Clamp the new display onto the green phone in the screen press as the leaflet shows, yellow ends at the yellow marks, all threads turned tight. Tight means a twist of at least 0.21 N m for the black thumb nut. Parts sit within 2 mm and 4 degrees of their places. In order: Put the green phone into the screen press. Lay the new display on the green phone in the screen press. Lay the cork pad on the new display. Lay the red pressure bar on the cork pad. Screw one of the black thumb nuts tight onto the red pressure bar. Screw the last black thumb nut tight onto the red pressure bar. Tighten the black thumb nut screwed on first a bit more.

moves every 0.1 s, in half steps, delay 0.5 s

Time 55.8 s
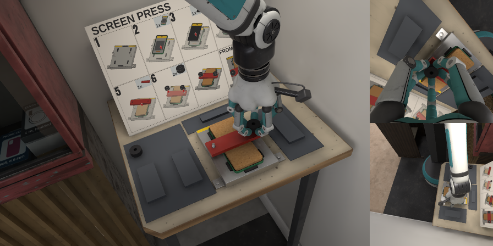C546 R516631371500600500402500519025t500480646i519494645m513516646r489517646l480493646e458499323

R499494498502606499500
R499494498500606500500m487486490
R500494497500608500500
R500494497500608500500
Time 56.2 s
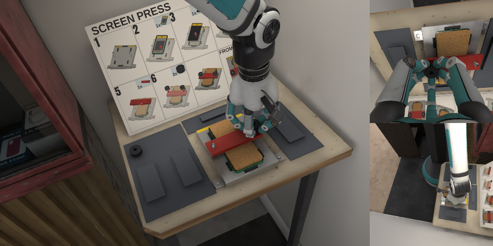C546 R516631371500600500437500577025t500480646i519494645m513516646r488517646l480493646e458499323

R500494497502608499500
R500494497502608499500
R499494498500606500500
R500494497500606500500
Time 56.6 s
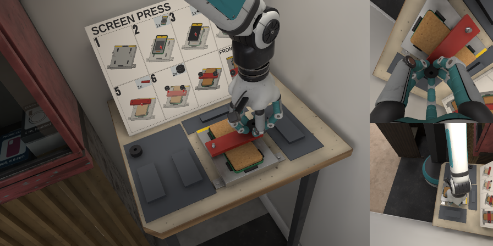C546 R516631371500600500511500599025t500480646i519494645m513516646r488517646l480493646e458499323

R500494497502608499500
R500494497502608499500m486486490r509486491
R500494497500608500500
R500494497500608500500
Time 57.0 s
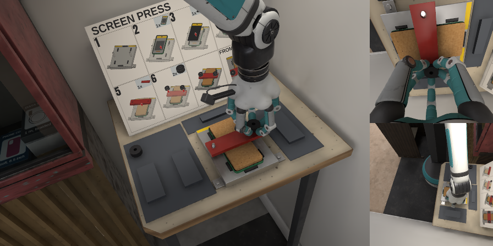C546 R516631371500600499584500554025t500480646i519494645m513516646r488517646l480493646e458499323

R499494496502606499500
R497494497502606499500
R497494497500608500500
R497494497500608500500
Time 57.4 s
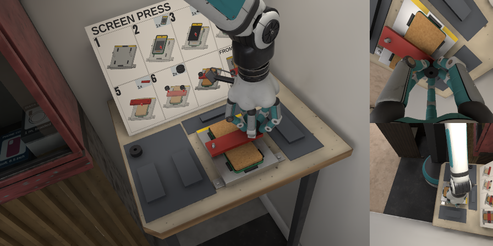C546 R516631371500600500599500488025t500480646i519494645m512516646r488516646l480493646e458499323

R497494497500608500500
R497494497500608500500
R497494497500606500500
R497494497502606499500
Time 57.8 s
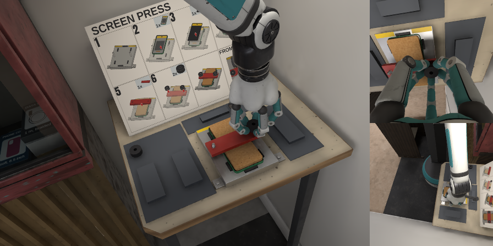C546 R516631371500600500561500421025t500480646i519494645m512517646r488516646l480493646e458499323

R497494497502604499500t500511495i486504493m488488491r508488493l514507493
R499494498500572500500t500504498i494502497m495495497r504495497l506503497
R499494498500530500500t500499500i501500500m500500501r500500499l500499500
Rm500501500r500501500
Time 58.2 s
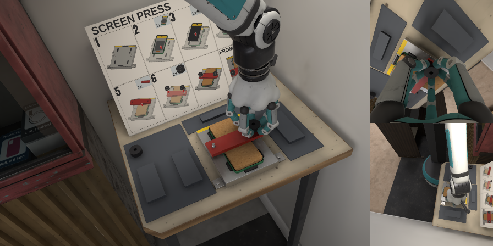C546 R516631371500600499486499401025t500480646i519494645m512517646r488516646l480493646e458499323

Rr499500500l499500500
R497498497500500500500t500499500i500500499m500500499r499500500
Rt500498500i502499500m501501499r499501500l498500500
Rt500497499i502499499m501502499r499502499l498499499
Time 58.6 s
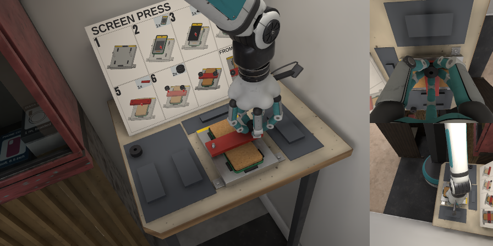C546 R516631371500600500439500421028t500478646i521493646m513518647r487518646l479492646e458499323

Rt500498499
Rt500499500i501499500m501502500r499501500l499500500
R500496497500498500500t500499501i502499501r499501501l498500501
R500496497500464500500t500499501r499501501
R500498497500422500500
R499498498500400500500t500499500
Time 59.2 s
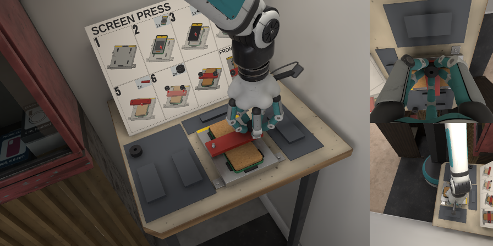C546 R516631371500600500439500421032t500476646i522493645m515519646r486519646l477491646e458499323

R497498497500394500500
R497498497500392500500r499501500
R500498497501392502500
R500496497501392502500
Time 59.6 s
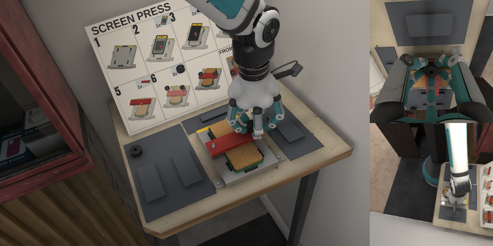C546 R516631371500600500454500411035t500474646i524492646m515521646r485521646l476491646e458499323

R499496498500394500500
R499498498500394500500
R497498497500392500500
R499498496500392500500
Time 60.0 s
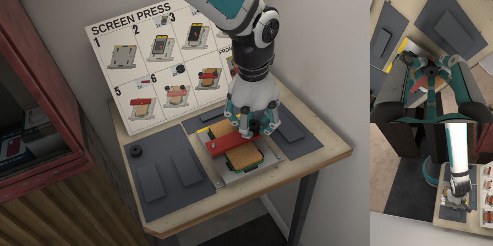C546 R516631371500600500530500405036t500474646i524492646m515521646r485521646l476491646e458499323

R499496498500394500500
R499498498500394500500
R499498498500392500500
R499498496500392500500
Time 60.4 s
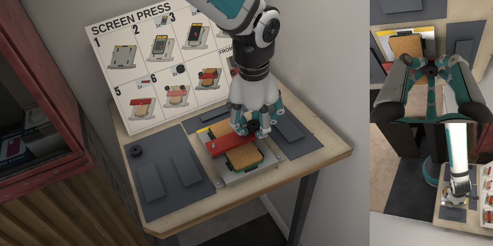C546 R516631371500600500589500455037t500474646i524492646m515521646r484522646l476491646e458499323

R499498496500394500500
R499498498500394500500
R499498498500392500500
R499496498500392500500
